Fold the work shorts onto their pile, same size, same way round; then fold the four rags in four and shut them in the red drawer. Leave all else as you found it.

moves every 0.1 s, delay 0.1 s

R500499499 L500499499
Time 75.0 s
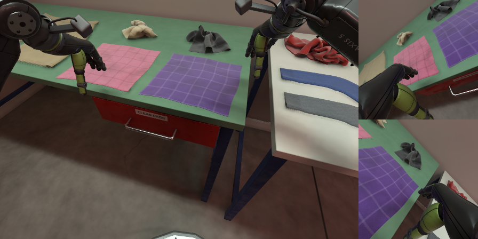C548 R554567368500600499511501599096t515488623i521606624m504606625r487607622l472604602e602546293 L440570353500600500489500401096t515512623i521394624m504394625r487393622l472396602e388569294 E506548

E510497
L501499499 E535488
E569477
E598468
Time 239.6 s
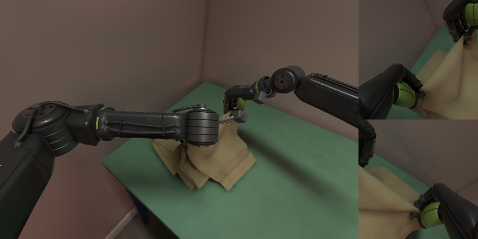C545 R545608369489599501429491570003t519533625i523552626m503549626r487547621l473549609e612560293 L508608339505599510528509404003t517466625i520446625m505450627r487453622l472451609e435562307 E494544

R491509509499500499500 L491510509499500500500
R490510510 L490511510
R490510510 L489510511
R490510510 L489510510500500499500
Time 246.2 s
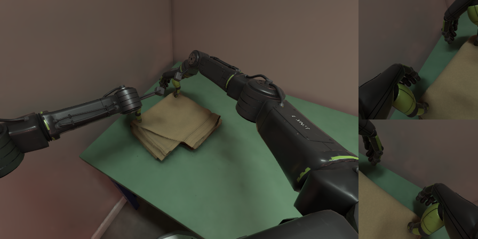C550 R489629405489599499419491557055t515512624i521582626m504582625r488582622l472585609e549571327 L457629369502599511543509410055t515488624i521418625m504418626r487418621l473416609e410568289 E485549

R500472498502500503500t500500501e513488503 L500473498503500501500
R501467497502500503500t500499500 L500468498503500501500
R501473497502500502500 L500475499502500501500
R501483497501501501500 L500486498501501501500
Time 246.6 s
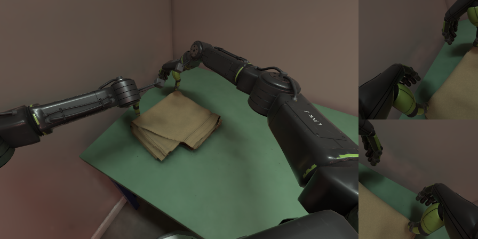C550 R489618405486599502419487557055t515512624i521582626m504582625r488582622l473585609e556567328 L457618369501599515543513411055t515488624i521418625m504418626r487418621l473416609e408564290 E485549

R501489497 L500492498501502501500
R502492496500502500500 L500495498500503501500
R503493495501502499500 L500497496500503500500
R506492494501502499500 L500497495500503500500
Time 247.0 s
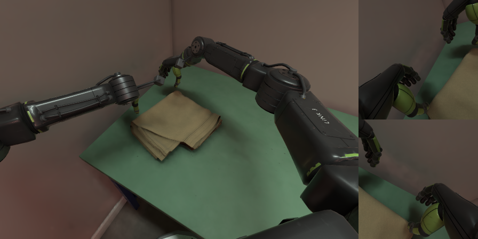C550 R489615404486599502420487559055t515512624i521582626m504582625r488582622l473585609e558565328 L458616368500599515540514409055t515488624i521418625m504418626r487418621l473416609e408563289 E485549

R508492492500502500500 L501496494500503500500e498495500
R509494491500502500500 L501496493500503501500
R510495489500502499500 L500497492500503501500
R512494488500502499500 L501498491500503500500
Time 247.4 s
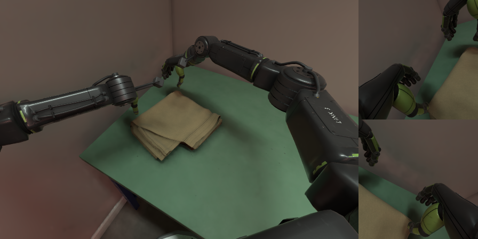C550 R494613400487599503422488562055t515512624i521582626m504582625r488582622l473585609e567563327 L458615365500599515535514407055t515488624i521418625m504418626r487418621l473416609e405561288 E485549

R514494487500502499500 L501497491500503500500
R515494486500502499500 L501497490500503501500
R516494485501502499500e522492494 L501497489500503501500
R517495485501502500500 L501498488499503500500
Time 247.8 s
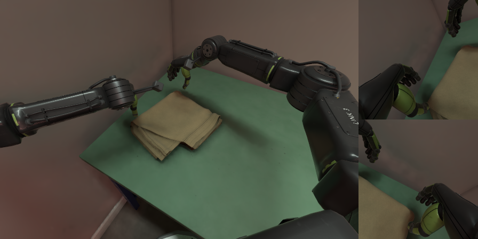C550 R500611396488599504424488564055t515512624i521582626m504582625r488582622l473585609e575562325 L458614362500599515531515406055t515488624i521418625m504418626r487418621l473416609e403561287 E485549

R519496483500502500500 L501498487499503500500
R521496482500502499500 L502497486500503501500
R522495481500502499500 L502498485500503501500
R523495479500502499500 L502498484500502500500
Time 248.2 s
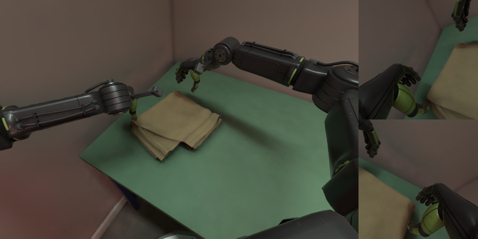C550 R510610388489599505427488567055t515512624i521582626m504582625r488582622l473585609e589558319 L459613356500599515526514405055t515488624i521418625m504418626r487418621l473416609e400560285 E485549

R525496478500502499500 L502498484500502500500
R526497478500502499500 L503498483500503501500e495496497
R527497477499502499500 L502499482499503501500
R529497475499502499500 L502499481499503500500
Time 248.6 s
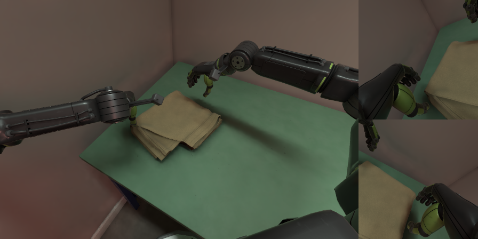C550 R520609380490599506428489569055t515512624i521582626m504582625r488582622l473585609e599557313 L461613350499599515523515404055t515488624i521418625m504418626r487418621l473416609e398560284 E485549

R531497474500502499500e527493475 L502499480500503500500
R531498473500502499500 L503498480500503501500
R532497472500502499500 L503499479500503501500
R535499471500502499500 L503500478500503500500
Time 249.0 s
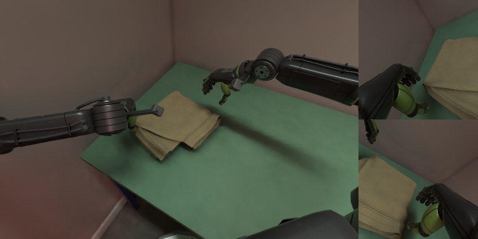C550 R535609367492599506431490572055t515512624i521582626m504582625r488582622l473585609e614555298 L462613341499599515518515403055t515488624i521418625m504418626r487418621l473416609e395560281 E485549

R536498470500502499500 L503499477499503500500
R537498469500502499500 L503499477499503501500
R538499468500502499500 L503499476500503501500e498498498
R539499468499502499500 L503499475500503500500
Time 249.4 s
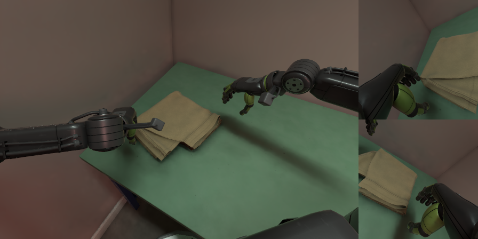C550 R550608356492599507433490574055t515512624i521582626m504582625r488582622l473585609e622553285 L463613332499599514513514402055t515488624i521418625m504418626r487418621l473416609e393561280 E485549

R541499467499502499500 L503499474500503500500
R540499467500502498500 L503500475499503501500
R533499471500502498500e507494457 L503500479
R524499479e503498469 L502499484500501500500
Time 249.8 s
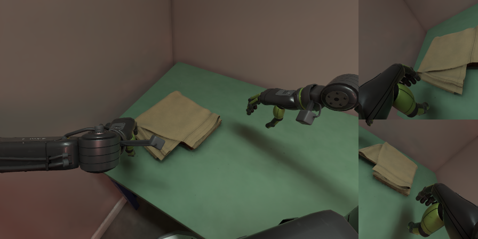C550 R569608341494600507436491576055t515512624i521582626m504582625r488582622l473585609e629549259 L465613321499599514509514401055t515488624i521418625m504418626r487418621l473416609e391561279 E485549

R512499489e501499484 L501499492500501500500
R503499497e500501497
hold
hold
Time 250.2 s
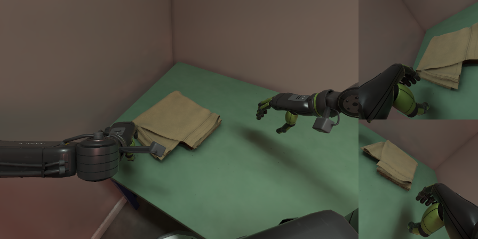C550 R572608338494600507436491576055t515512624i521582626m504582625r488582622l473585609e630549255 L465613319499599514508514401055t515488624i521418625m504418626r487418621l473416609e391561279 E485549

hold
hold
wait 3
B499499499
B497496498
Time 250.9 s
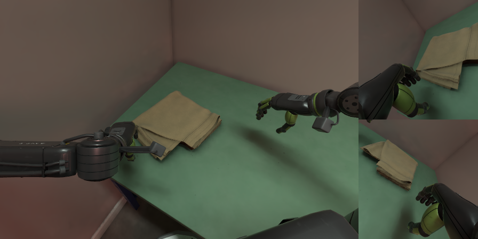C550 R572608338494600507436491576055t515512624i521582626m504582625r488582622l473585609e630549255 L465613319499599514508514401055t515488624i521418625m504418626r487418621l473416609e391561279 E485549

R499498498 L500499498 B495492495
B492487492
B488483489
B485479487
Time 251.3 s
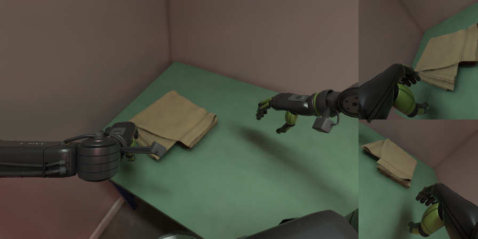C550 R572608338495600507436491576055t515512624i521582626m504582625r488582622l473585609e632549253 L466613319499599514508514401055t515488624i521418625m504418626r487418621l473416609e394561279 E485549

B483475484
B480470482
B477467480
B475464477
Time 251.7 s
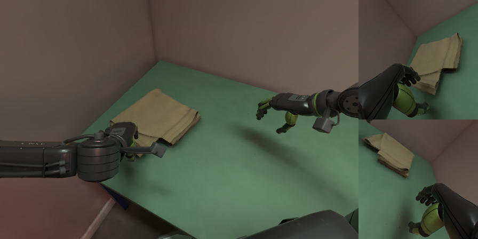C550 R572608338495600507436491576055t515512624i521582626m504582625r488582622l473585609e631549254 L466613319499599514508514401055t515488624i521418625m504418626r487418621l473416609e392561279 E485549

B472460475
B470457473
B468454471
B466452469
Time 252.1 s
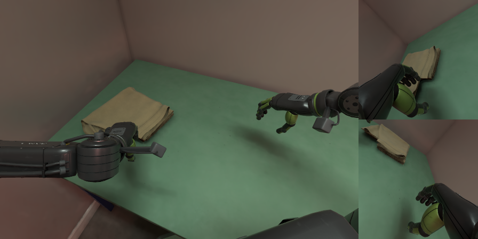C550 R572608338494600507436491576055t515512624i521582626m504582625r488582622l473585609e634549252 L466613319499599514508514401055t515488624i521418625m504418626r487418621l473416609e395561279 E485549

B463449468
B462447467
B461445466
B460444464
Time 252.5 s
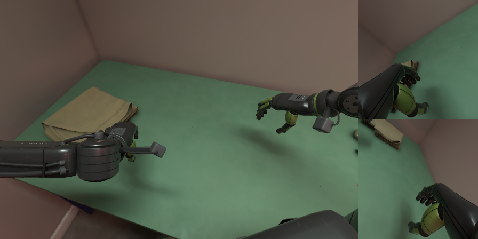C550 R572608338494600507436491576055t515512624i521582626m504582625r488582622l473585609e634549251 L466613319499599514508514401055t515488624i521418625m504418626r487418621l473416609e396561279 E485549

B459442463
B458441463
B457440463
B457440462
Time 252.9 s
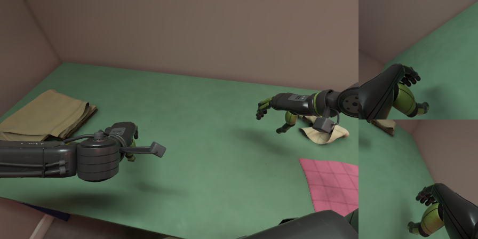C550 R572608338494600507436491576055t515512624i521582626m504582625r488582622l473585609e634549251 L465613319499599514508514401055t515488624i521418625m504418626r487418621l473416609e396561279 E485549

B457440462
B457441462
B457441462
B458442463
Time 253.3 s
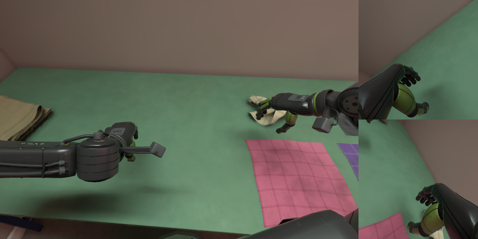C550 R571608338494600507436491576055t515512624i521582626m504582625r488582622l473585609e634549251 L465613319499599514508514401055t515488624i521418625m504418626r487418621l473416609e395561279 E485549

B459443464
B460444465
B461445466
R499499499 B463447467
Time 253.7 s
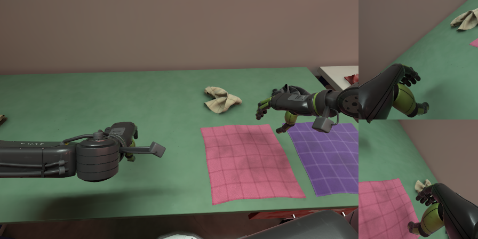C550 R571608338494600507436491576055t515512624i521582626m504582625r488582622l473585609e630549255 L465613319499599514508514401055t515488624i521418625m504418626r487418621l473416609e391561279 E485549

B464450468
B466453470
B469455472
B471458474
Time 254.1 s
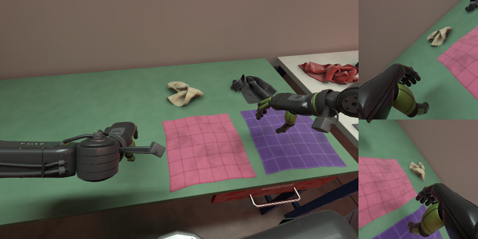C550 R571608338494600507436491576055t515512624i521582626m504582625r488582622l473585609e632549253 L465613319499599514508514401055t515488624i521418625m504418626r487418621l473416609e394561279 E485549

B473462476
B475465478
B478468480
B481472482
